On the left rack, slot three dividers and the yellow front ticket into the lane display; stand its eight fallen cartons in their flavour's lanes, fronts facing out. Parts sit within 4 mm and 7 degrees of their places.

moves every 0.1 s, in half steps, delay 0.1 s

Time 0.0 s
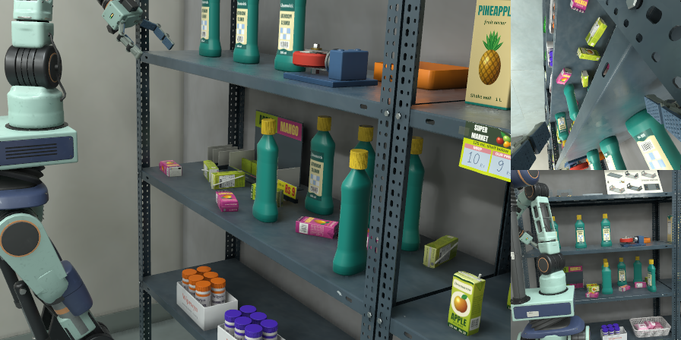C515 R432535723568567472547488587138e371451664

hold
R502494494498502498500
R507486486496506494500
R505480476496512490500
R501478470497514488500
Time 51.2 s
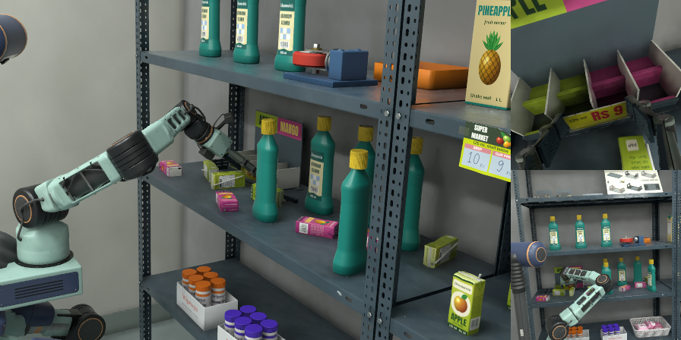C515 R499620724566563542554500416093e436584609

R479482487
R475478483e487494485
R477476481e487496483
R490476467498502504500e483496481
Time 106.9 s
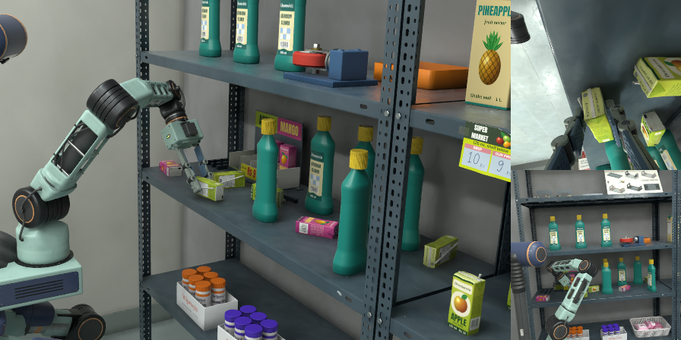C515 R469619683542580457573498568033e417556627

R485482519521510483500e442466497
R483486525527514481500e456478490
R483488527529518485500
R485488527531518487500
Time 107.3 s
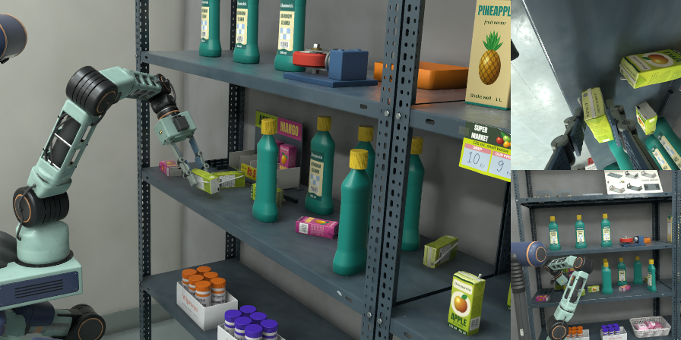C515 R465616687549581467577478559033e408551625

R487488529531518489500
R487488531531520489500
R488488533530520491500
R489488531530520493500
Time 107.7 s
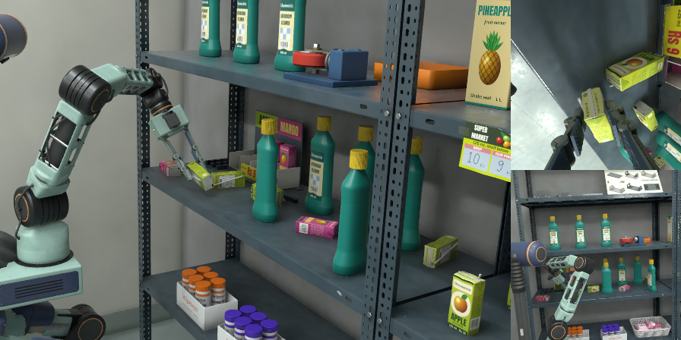C515 R462614694551583479582459540033e406550623

R491488530530520493500
R489488531530520495500
R491488532532520496500
R490488534532522496500
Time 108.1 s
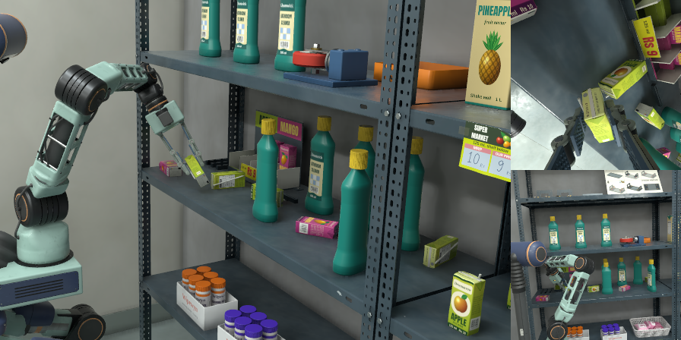C515 R459611702553585492585448513033e404550621

R491490532530522497500e508508492
R492488534530520497500
R496490532532520498500
R494490532532520498500
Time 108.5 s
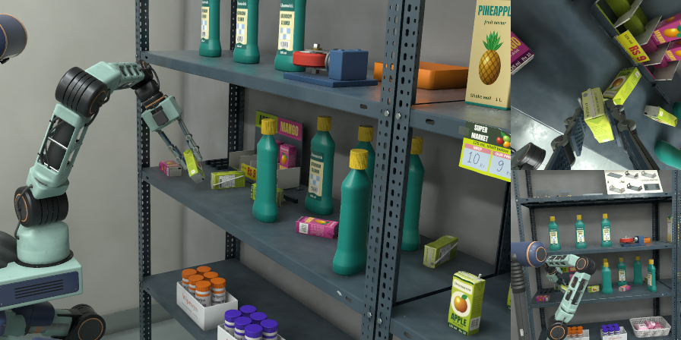C515 R458609708554584501584447490033e405551620

R498490532532520498500
R502490532532518498500
R504492534532518498500
R508494532532518498500
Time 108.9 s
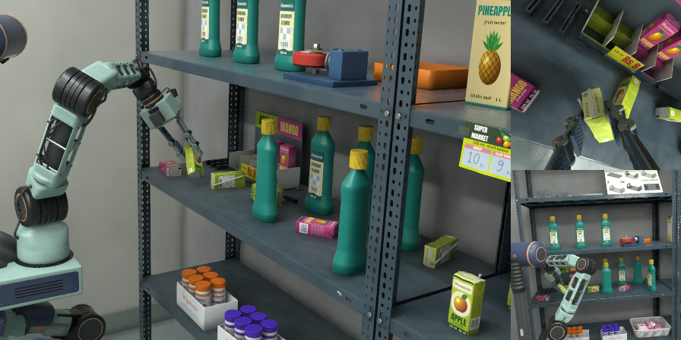C515 R458607716557581515579452462033e403551619

R512494533532518500500
R514494533532518500500
R514496535534518500500
R516496533534518500500
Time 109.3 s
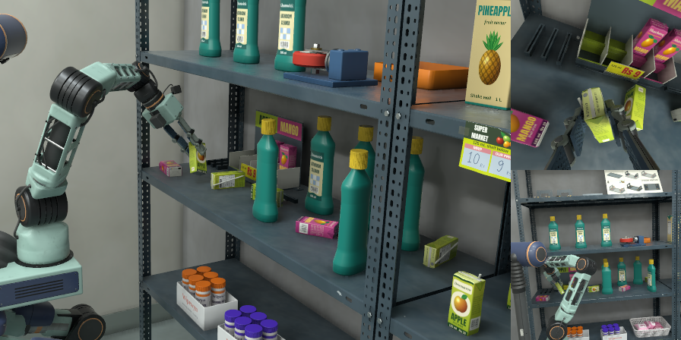C515 R461606723560576525573462443033e402551619

R517496531532518500500
R516498533534516500500
R518502533534516500500
R519504531534516502500
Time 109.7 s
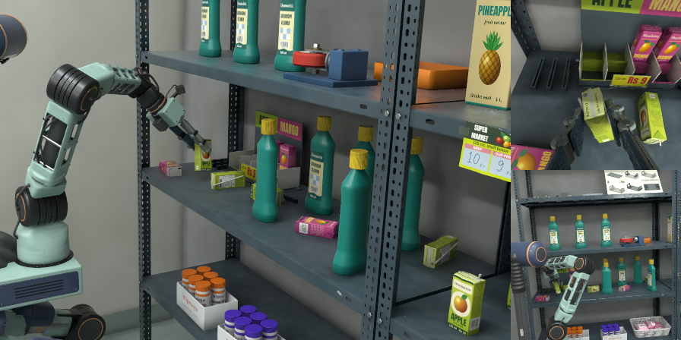C515 R464606730563569535564479426033e400549620

R515508531530514501500
R513514525526512501500
R509516518520508503500
R507514512514504503500
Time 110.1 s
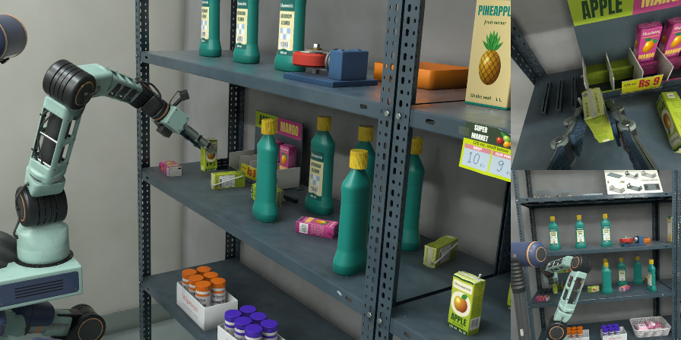C515 R468609737567561543556498417033e397547624

R504514506506502500500
R500514502
R498508500
hold
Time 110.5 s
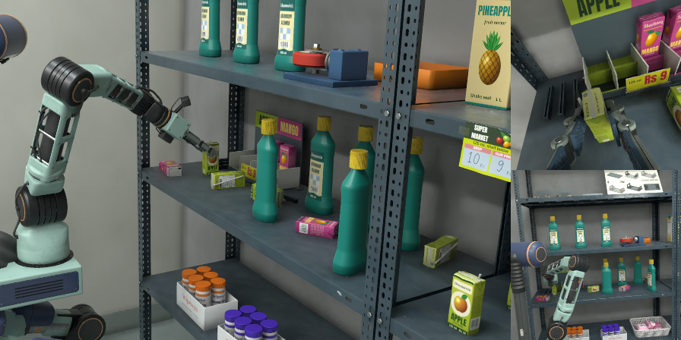C515 R468612737567560544555500416033e396546626

hold
R500500498
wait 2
R500500500500500500540
R500500500500500500540
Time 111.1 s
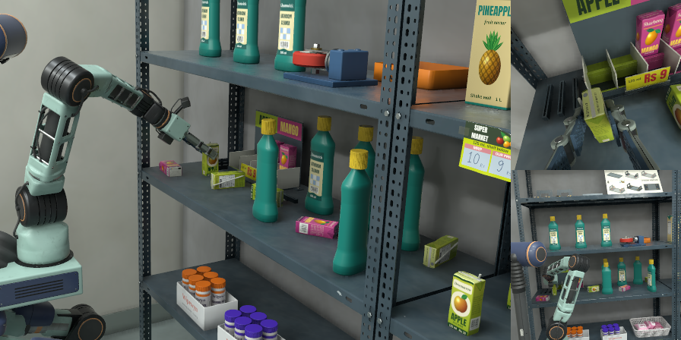C515 R468612737567560544555500416033e396546625

R500500500500500500540
R500500500500500500531
hold
hold
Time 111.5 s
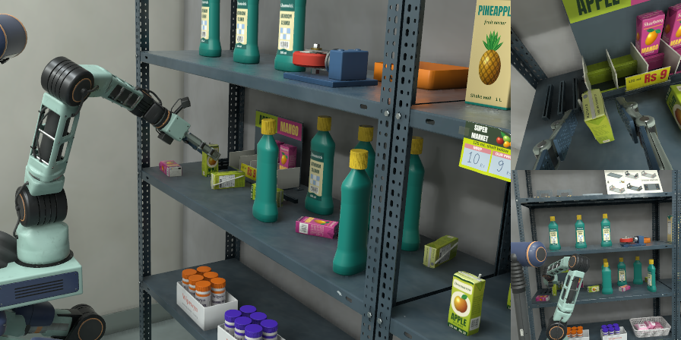C515 R468612737567560544555500416076e396546625

R500500500500498500500
R502500500502492500500
R504498498502484500500
R504498498502476500500
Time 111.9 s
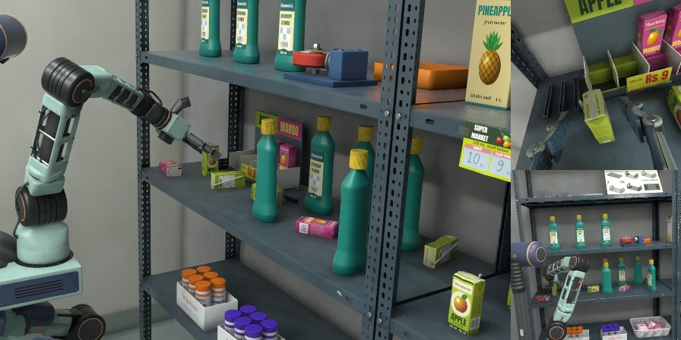C515 R469612737564560548560501420076e399548622

R504498498504470502500
R504498498506466502500
R504498498506464500500
R504498498504462500500
